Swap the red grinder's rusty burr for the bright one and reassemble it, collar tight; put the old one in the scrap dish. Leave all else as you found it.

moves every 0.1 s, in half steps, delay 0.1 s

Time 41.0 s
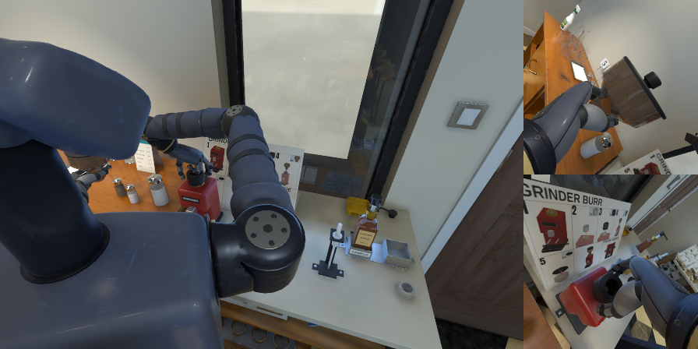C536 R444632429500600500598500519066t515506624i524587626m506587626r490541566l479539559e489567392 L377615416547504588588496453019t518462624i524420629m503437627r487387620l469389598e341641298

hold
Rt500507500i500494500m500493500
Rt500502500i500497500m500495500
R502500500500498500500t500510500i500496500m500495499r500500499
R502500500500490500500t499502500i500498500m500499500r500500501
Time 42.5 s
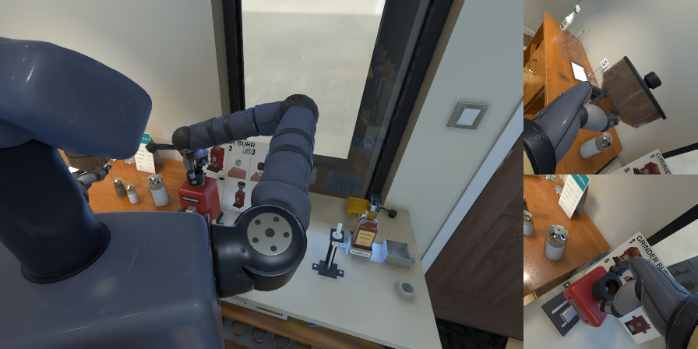C536 R444632429501600500479500598052t516514624i524580625m506581625r490541562l479540556e523559390 L378615416547504588588496453019t518462624i524420629m503437627r487387620l469389598e340641297

R502498502500414502500t501533492i498482497m499483496l500500498e545494483
R502498500500426502500t500531493i498484498m500484497r500500497l500500498
R502498502500432502500t500527494i499486498m500486497l500500498
R500498502498434502500t500525495m500487497r500501497l500501498
R500498502498436502500t500524495i499487498e512556506
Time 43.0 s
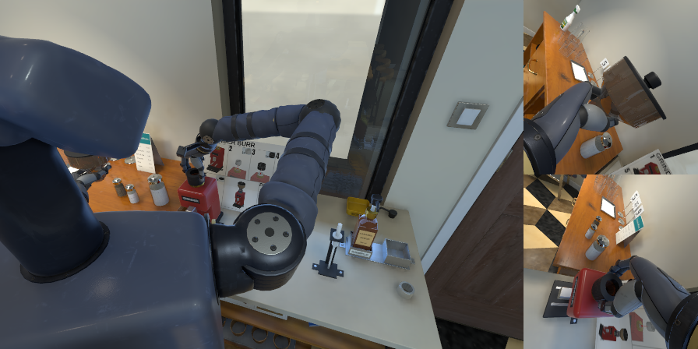C536 R444632429501600501417500556052t516514624i524580625m506581625r490541558l479540552e535561386 L378615416547504588588496453019t518462624i524420629m503437627r487387620l469389598e341641297

R500498502498436500500t500523496e504576509
R500498502500430500500t500525495r499501499l500501499e491592512
R500498502500420500500t501527495i499486498m500486497
R500498502498410500500t501530494i499485498m500485497r499501499
R500498502498402500500t501532492i498484497m500484496r500501499
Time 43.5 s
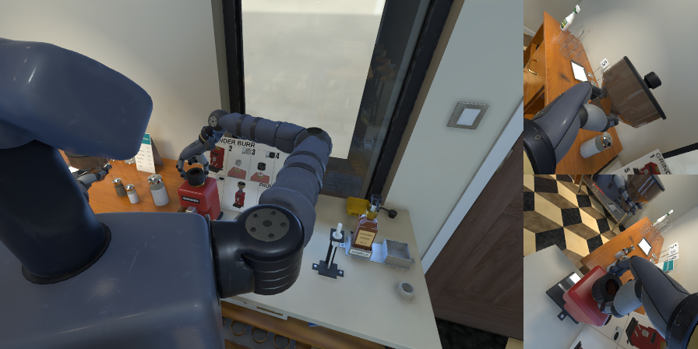C536 R444632429500600500400500491052t516513624i524580625m506581625r490542556l478542551e534580389 L378615416547504588588496453019t518462624i524420629m503437627r487387620l469389598e340641298

R500498502500400500500i498483497
R500500502500398500500
R500498500500416498500e400490513
R498498500500458498500t501531493
R498498500500488498500
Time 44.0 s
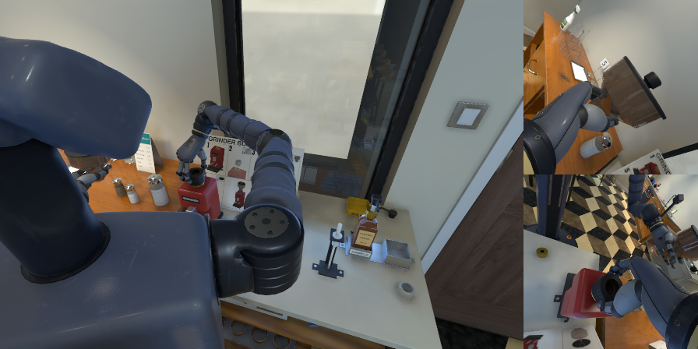C536 R444632429499600500440500420052t516513624i524580625m506580625r490543556l478542551e510584394 L378615416547504588588496453019t518462624i524420629m503437627r487387620l469389598e341641298

Rt500530494i498484498
R500498500t500529494i498485498m500485497
Rt499516498i499492500m500492499
R500498500500502500500t500502500i500499500m500499500
Rt500499500i500501500m500501500
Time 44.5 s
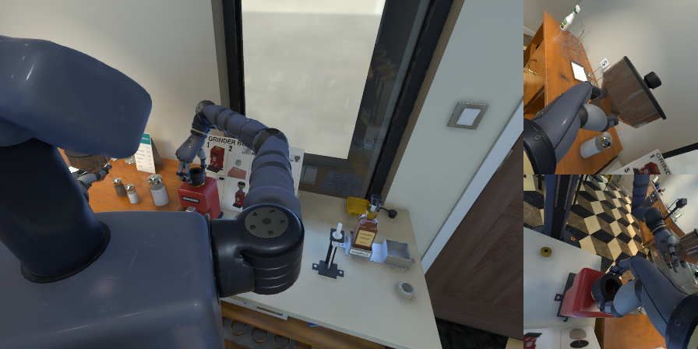C536 R444631429500600500442500419053t516513624i524580626m506581625r490543556l478542551e508583394 L378615416547504588588496453019t518462624i524420629m503437627r487387620l469389598e341641297

R500500500500502500500t500498500i500502500m500503500
R500500500500522500500t500497500i500503500m500503500
R500500500500562500500t500492500i500507500m500507500r500499502l500499501e572498494
R502500500500590500500t499494500m500504500r500499504l500498504
R504498499500600500500t499497500i500502500m500502500r500498507l501498506e604486478
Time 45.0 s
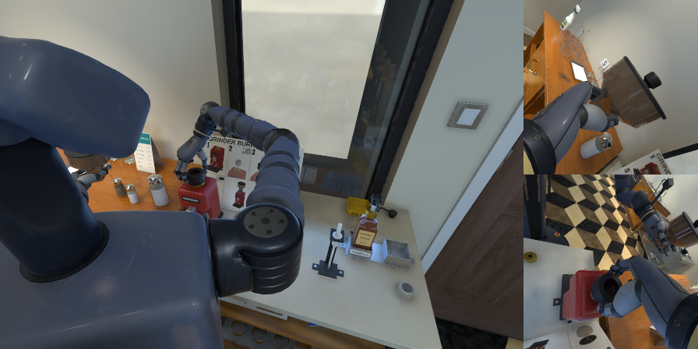C536 R444632430500600500419500441065t516506625i524586626m506587626r490542556l478541551e515583394 L377615416547504588588496453019t518462624i524420629m503437627r487387620l469389598e341641297

R502500498500600500500t499501500l500500504
R500498498500596502500l500500502e569464478
R498498498500588502500r500500502l500500502e545430481
R500498498500576502500r500500502e521404483
R502500498500566502500r500500502
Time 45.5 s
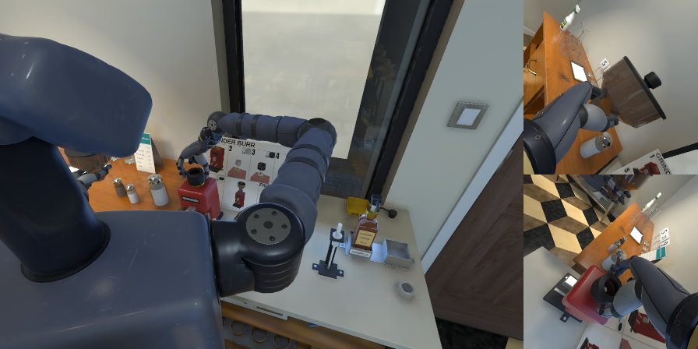C536 R444631430501600500403501525066t515506625i524587626m506587626r490540563l478540557e535573388 L378615416547504588588496453019t518462624i524420629m503437627r487387620l469389598e341641297

R502500498500562500500t500501500r500500502l500500502e490432490
R500500500500562500500r500500502e476434493
R500498500500562500500
R500498498498564500500l501499501
R500500500500572500500
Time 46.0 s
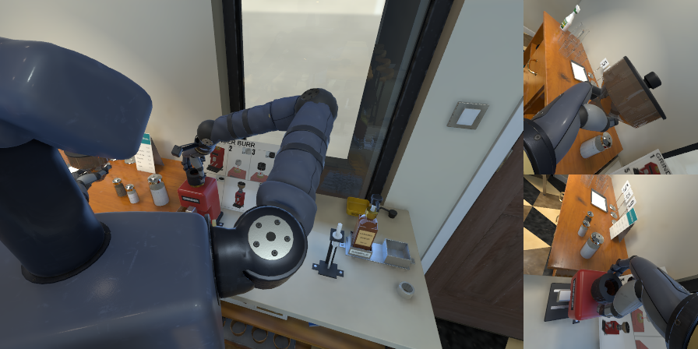C536 R444631429500600500433500574065t516507625i524587626m506587626r490540566l478540559e532555386 L378615416547504588588496453019t518462624i524420629m503437627r487387620l469389598e341641298

R498500500500584500500e447486512
R498500500500594500500
R498498500500600500500e415488513
R498500498500604500500
R500500500500604498500e404504510
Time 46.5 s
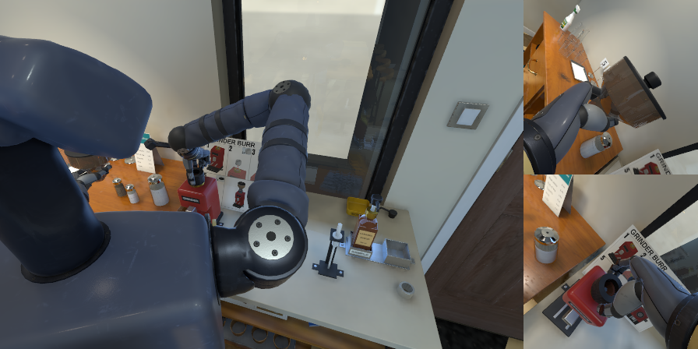C536 R444631430499600500512500599065t516507625i524587626m506587626r490540566l479539560e517551389 L378615416547504588588496453019t518462624i524420629m503437627r487387620l469389598e341641297

R500500498500602498500
R500500498498602498500e413522504
R500502498498604498500
R499502496498604498500
R499502496498582500500
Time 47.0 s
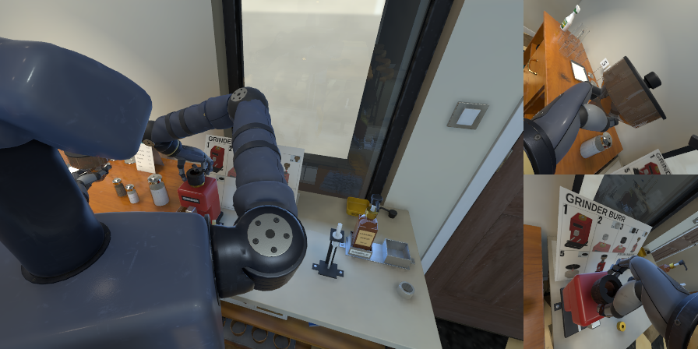C536 R444631430500600501589500546065t516507625i524587626m506587626r490540566l479539560e494556391 L378615416547504588588496453019t518462624i524420629m503437627r487387620l469389598e341641298

R500500498498540500500e473512498
R502500498500510500500
hold
R500500500500500500500
hold
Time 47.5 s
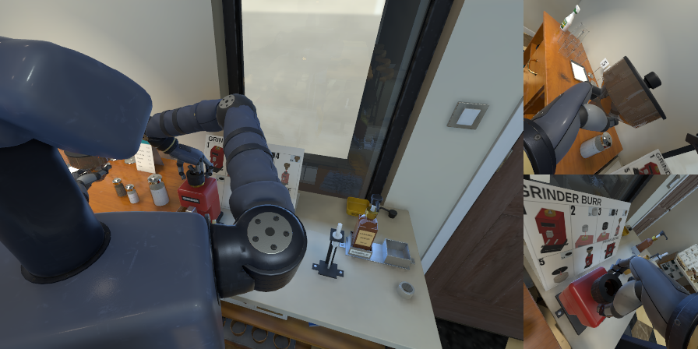C536 R444631429500600500598500520065t516507625i524587626m506587626r490540566l479539560e487560391 L378615416547504588588496453019t518462624i524420629m503437627r487387620l469389598e341641297

R500500500
Rt499507500i500493500m500492500
Rt499512500i500489500m500488500
R500500500500498500500i500489500m500488500
R500500500t500504500i499500500m500499500
